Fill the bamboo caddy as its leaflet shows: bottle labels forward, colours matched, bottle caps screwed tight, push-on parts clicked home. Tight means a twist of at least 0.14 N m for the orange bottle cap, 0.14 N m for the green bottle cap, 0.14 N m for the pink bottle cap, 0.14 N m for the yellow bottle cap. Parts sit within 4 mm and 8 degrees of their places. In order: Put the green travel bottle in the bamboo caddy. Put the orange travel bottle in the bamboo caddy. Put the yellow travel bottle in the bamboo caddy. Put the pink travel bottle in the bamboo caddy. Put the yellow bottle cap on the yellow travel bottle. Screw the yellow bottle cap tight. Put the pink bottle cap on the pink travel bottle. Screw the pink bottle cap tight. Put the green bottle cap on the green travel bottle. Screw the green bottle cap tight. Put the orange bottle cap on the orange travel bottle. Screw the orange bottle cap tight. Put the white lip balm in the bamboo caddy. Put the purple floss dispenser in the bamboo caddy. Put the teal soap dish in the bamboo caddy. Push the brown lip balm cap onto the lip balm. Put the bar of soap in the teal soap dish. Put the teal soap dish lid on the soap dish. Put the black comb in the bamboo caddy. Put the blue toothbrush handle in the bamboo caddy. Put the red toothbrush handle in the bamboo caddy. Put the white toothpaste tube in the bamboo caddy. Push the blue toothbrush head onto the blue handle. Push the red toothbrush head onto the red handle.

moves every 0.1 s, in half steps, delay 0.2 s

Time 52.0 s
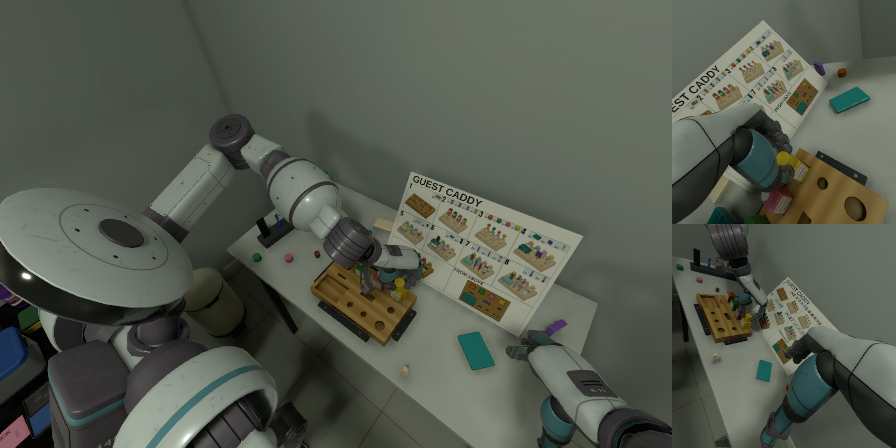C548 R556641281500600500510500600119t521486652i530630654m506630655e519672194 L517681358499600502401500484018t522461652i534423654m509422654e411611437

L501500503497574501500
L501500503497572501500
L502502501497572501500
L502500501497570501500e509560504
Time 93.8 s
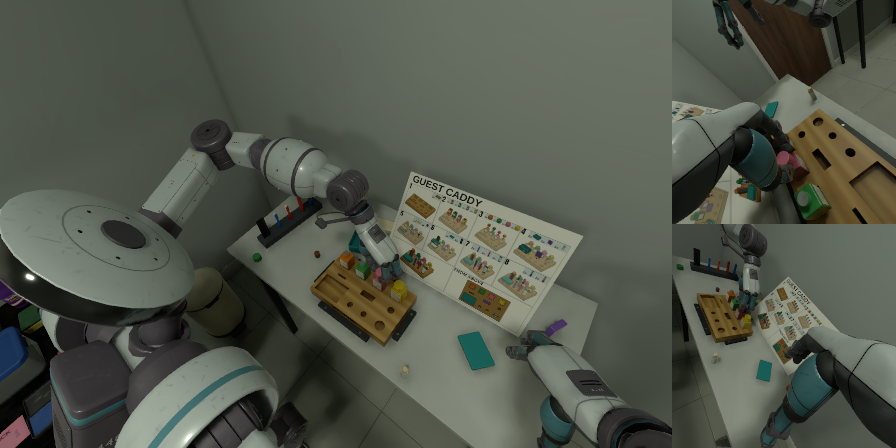C548 R556641281500600500510500600119t521486652i530630654m506630655e519672194 L505681368500600502443499582018t522460652i534423654m508422654e396622447

L502502497501598503500e586546461
L502502497501602503500
L502500497501604503500e598514443
L502502497502604504500e594492438
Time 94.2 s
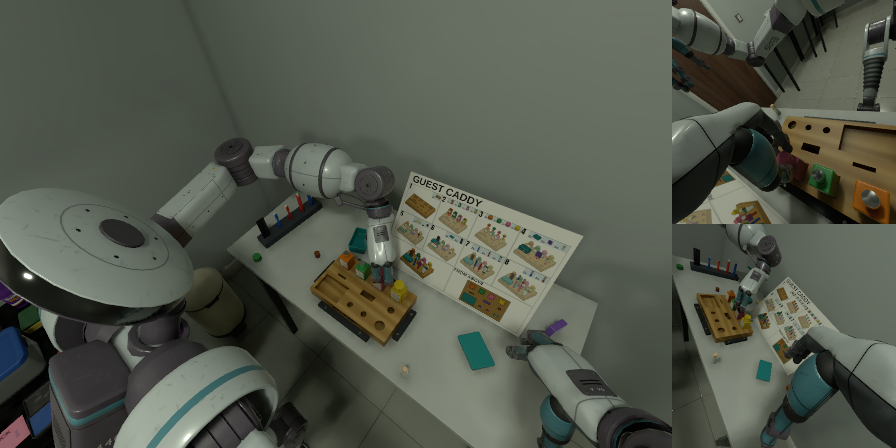C548 R556641281500600500510500600119t521486652i530630654m506630655e519672194 L505681368501600501507499600018t522460652i534423654m508422654e410633441

L502500497502604504500e589476434
L502500497502596504500
L501500496502578504500e561468447
L501500496503552502500e540450462
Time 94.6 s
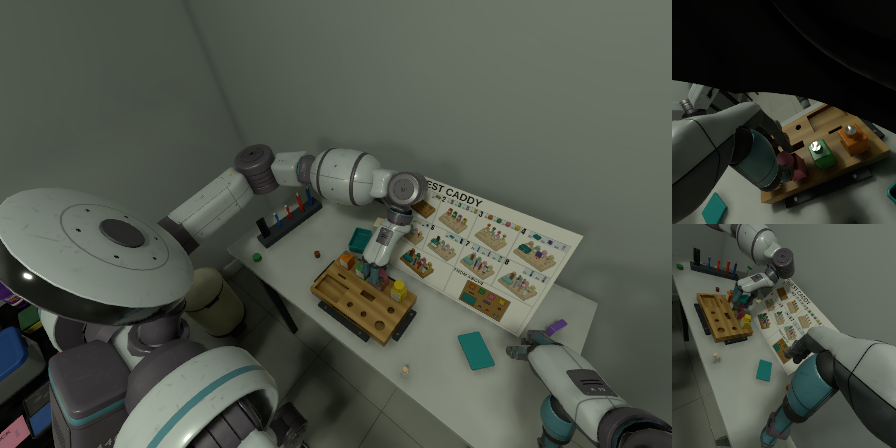C548 R557641281500600500510500600119t521486652i530630654m506630655e519672194 L505681368501600499570500571018t522460652i534423654m508422654e427632429

L499500497503526502500
Lt499489497i498506498m501506498
Lt499491497m501505498
Lt499492498i498505498
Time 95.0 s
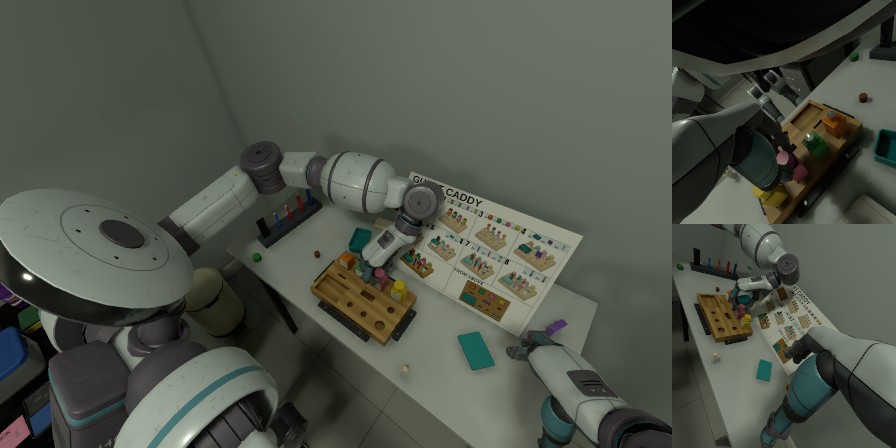C548 R556641281500600500510500600119t521486652i530630654m506630655e519672194 L505681368499600500585501552018t522460652i534423654m508422654e432626424

Li499504499m500504499
L500500500
Lt500495499i500502499m500502499
L500498500t500499500i500501500m500501500
Lt500501500i499500500m500500499
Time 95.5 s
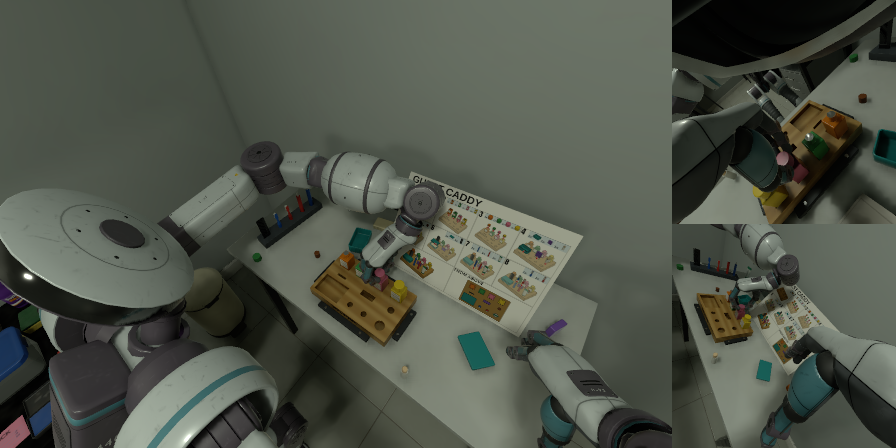C548 R556641281500600500510500600119t521486652i530630654m506630655e519672194 L505681368499600500585500553019t521462653i534422654m509421654e432626424

L500498500i499499500m500499500
Lt500501500
Li500499500m500499500
L500496500500492500500t500504500i500496500m500495500
L500492500500472500500t500507500i501493500m500493500
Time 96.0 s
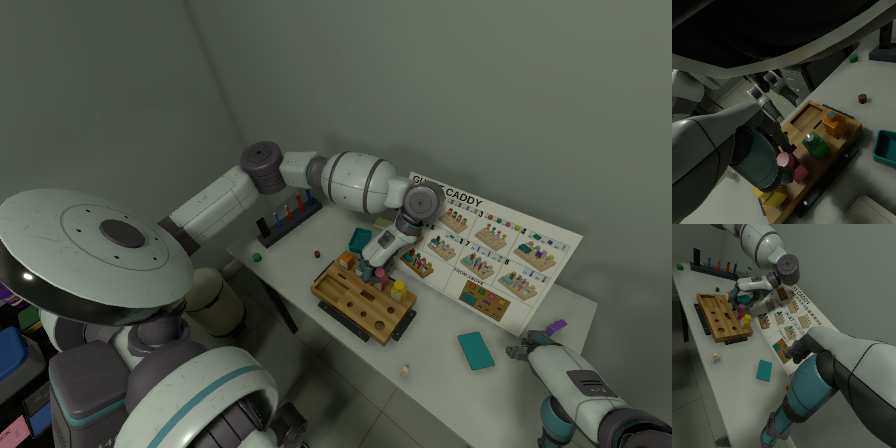C548 R556641281500600500510500600119t521486652i530630654m506630655e519672194 L505681368499600500585500553023t521464653i533421654m509420654e432625424

L500490500501446498500i500494500m500495500e466494530
L499494502501422498500t500503500e443492546
L499496502498404499500e422492559
L497500501497398498500
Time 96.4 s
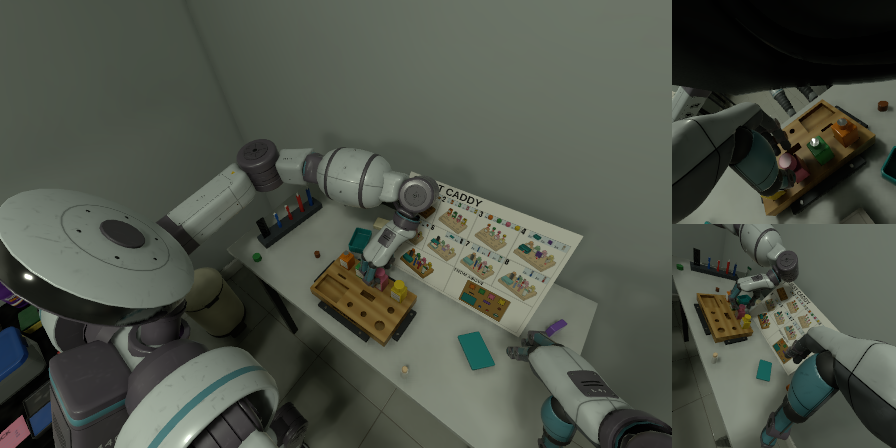C548 R557641281500600500510500600119t521486652i530630654m506630655e519672194 L505680368499600502563499578036t521470653i533414654m509414654e426624429

L499500502497396498500e408484559
L499500502497396498500e402464553
L498496499497398498500
Re500500500 L497498498498402496500e415438530
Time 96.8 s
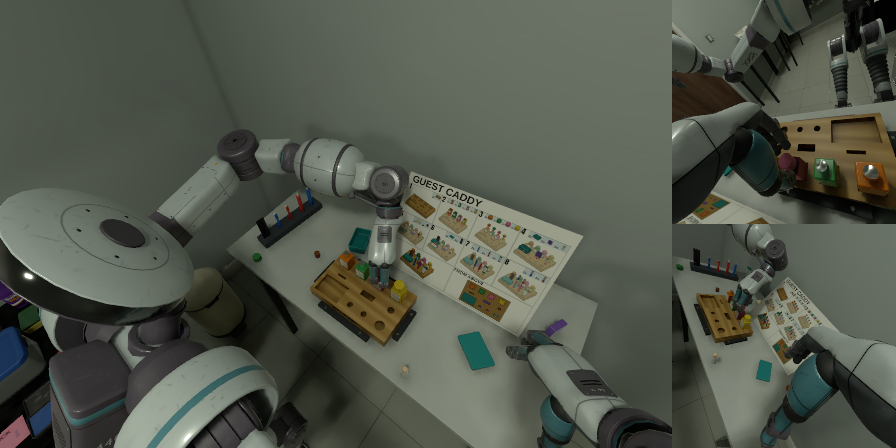C548 R557641281500600500510500600119t521486652i530630654m506630655e519672194 L505680368498600502495498600036t521470653i533414654m509414654e409620440

L498500499498408496500e425416515
L498498499498418496500
L498498499498428496500e460390481
L499500497499434497500
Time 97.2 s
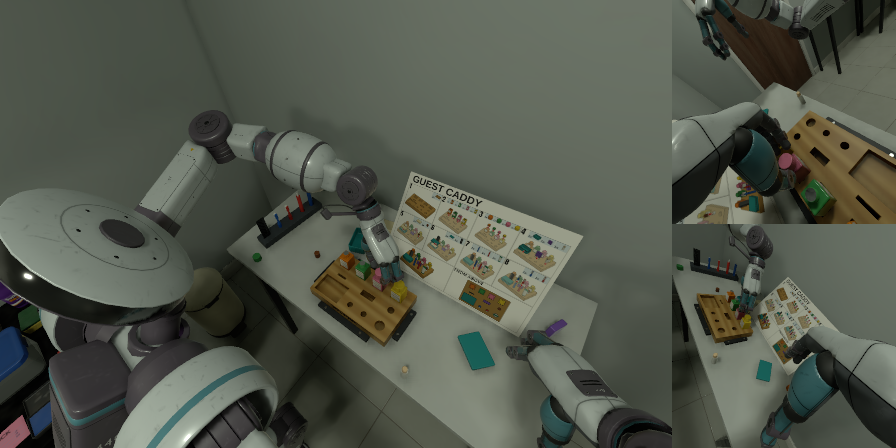C548 R556641281500600500510500600119t521486652i530630654m506630655e519672194 L505680368498600501441498580036t521470653i533414654m509414654e398609444

L498500499499442497500
L498500496499448497500
L497500498501450498500e504406443
L498500499501450498500e506448466
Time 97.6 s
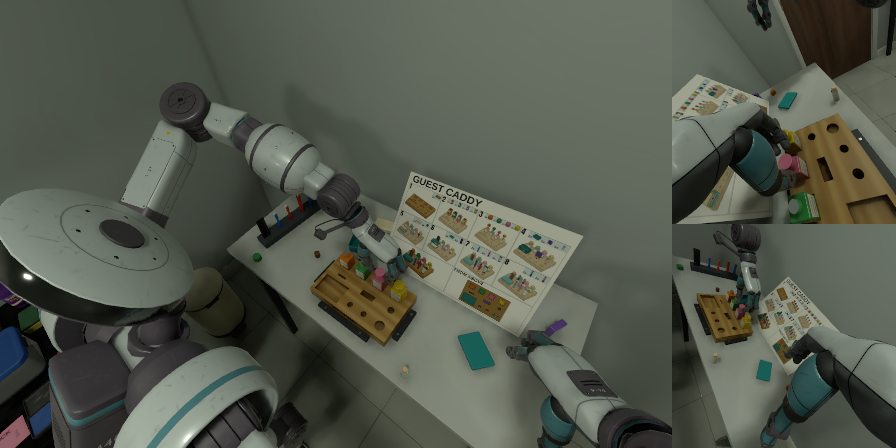C548 R556641281500600500510500600119t521486652i530630654m506630655e519672194 L505680368499600500412499547036t521470653i533414654m509414654e393586437

L498502499501448498500e507500497
L500500500501444498500e509536518
L502502501501440498500e517560528
L502500501503430499500e533560519
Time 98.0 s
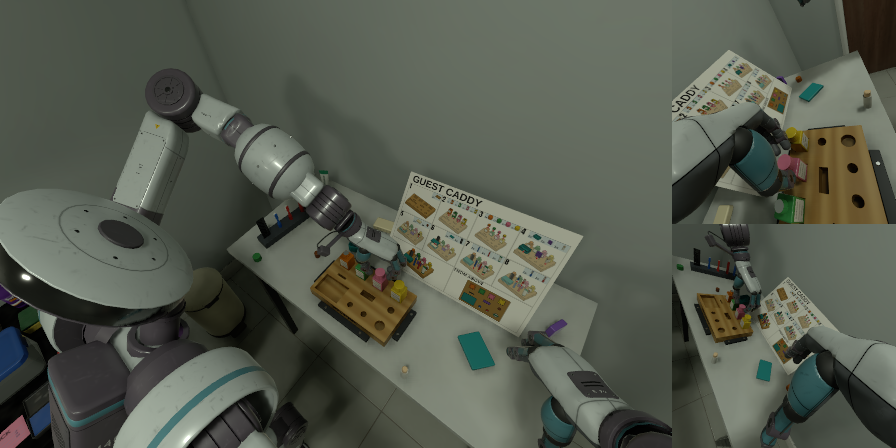C548 R556641281500600500510500600119t521486652i530630654m506630655e519672194 L505680368499600500400499507036t521470653i533414654m509414654e394577432

L500500500502418501500
L499500497502408501500
L501500496503404499500e585472434
L502500497504402501500e589506449
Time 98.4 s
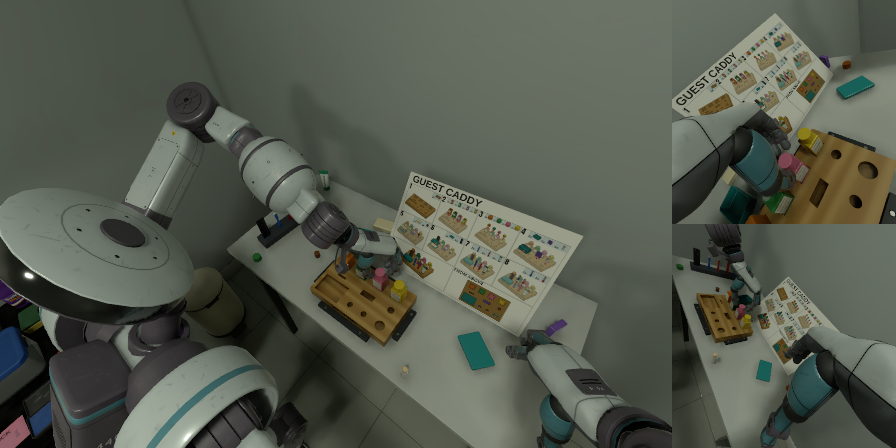C548 R556641281500600500510500600119t521486652i530630654m506630655e519672194 L505680368499600499412499453036t521470653i533414654m509414654e403584431

L503500499504402501500e593556468
L501502503503402502500
L501502503503400502500
L499498497502398504500e578512437
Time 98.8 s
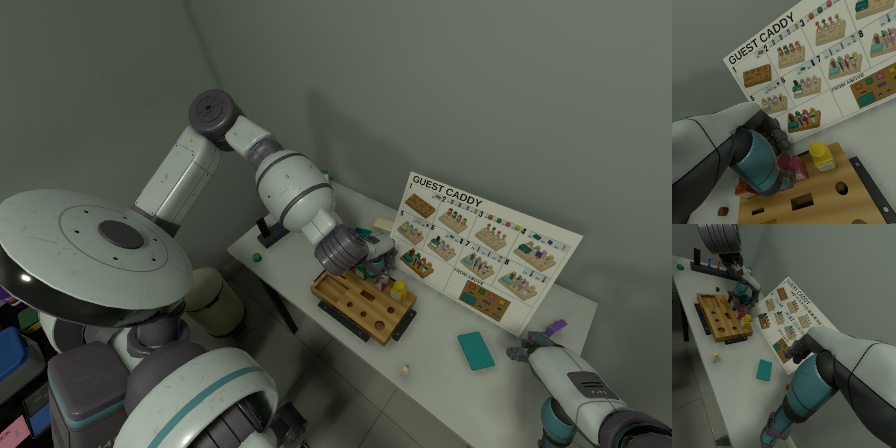C548 R556641281500600500510500600119t521486652i530630654m506630655e519672194 L505680368501600499462499408036t521470653i533414654m509414654e420590423

L501500496502396504500
L501498498502406504500
L500500500502432504500
L500500500501458503500
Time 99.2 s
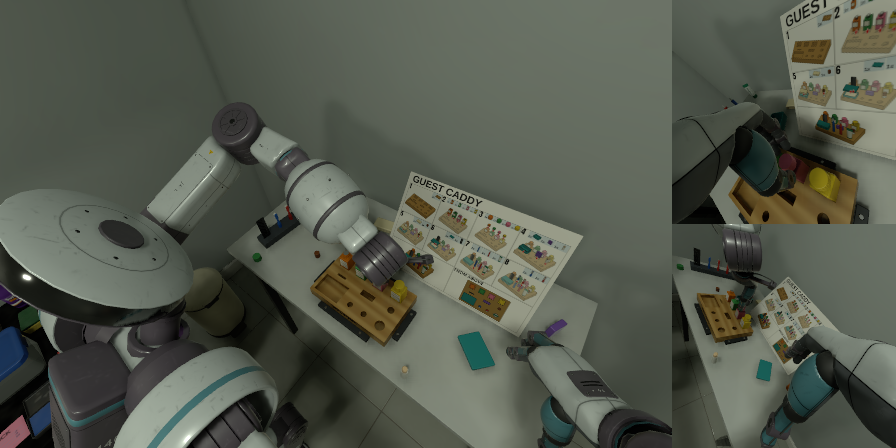C548 R557641280500600500510500600119t521486652i530630654m506630655e519672194 L505679368501600500531500405036t521470653i533414654m509414654e433595414

L498500499502470501500e513504487
L498500499502472501500e511492483
L500500500502472501500e508476477
L501500498499472502500e505450463
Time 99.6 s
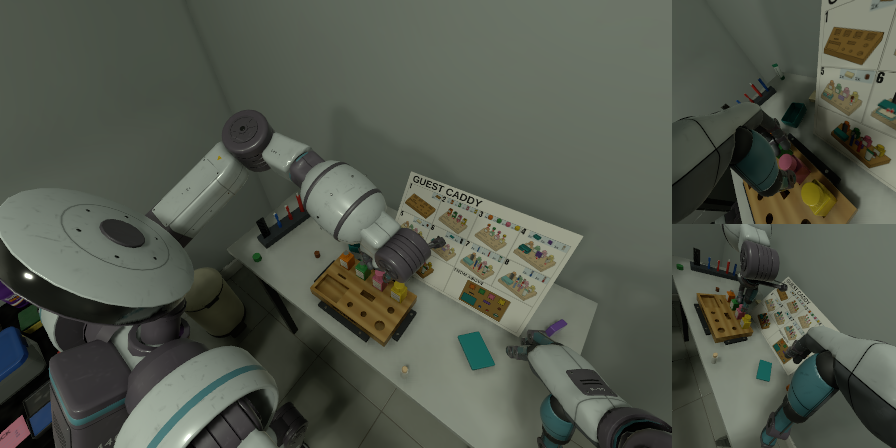C548 R556641281500600500510500600119t521486652i530630654m506630655e519672194 L505679368500600501553501415036t521470653i533414654m509414654e435596412

L501502498499472502500e503402427
L501498498500466500500e503370387
L500496500500460500500e504374368
L500494500500468500500e505422402
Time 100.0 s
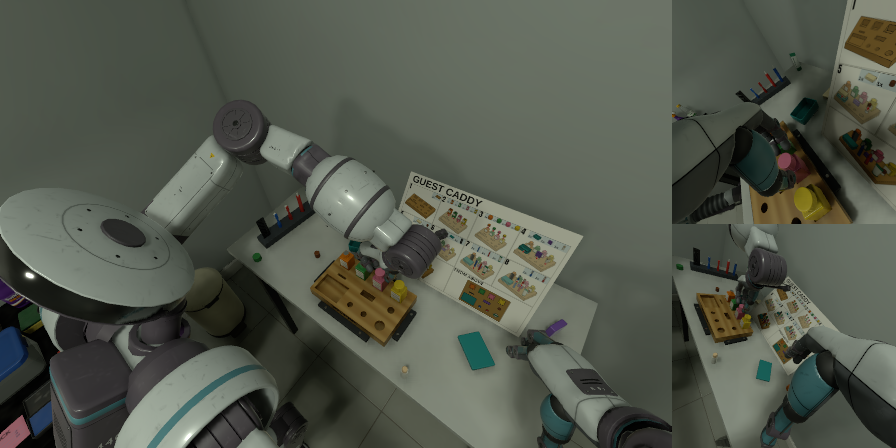C548 R557641281500600500510500600119t521486652i530630654m506630655e519672194 L505680368499600501571501430036t521470653i533414654m509414654e437578397

hold
hold
L499502504498500499500
L500500500
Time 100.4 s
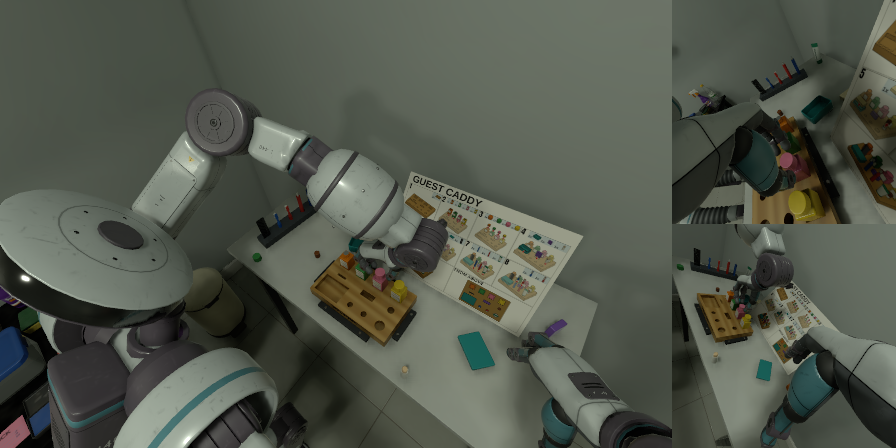C548 R557641280500600500510500600119t521486652i530630654m506630655e519672194 L505679368499600501581501441036t521470653i533414654m509414654e438568384

Lt500499500
L501504498t500496500i500503500m500503500
L502510501t500492500i500507500m500507500e506502492
L501512503t500490500i500509500m500510500e504500491
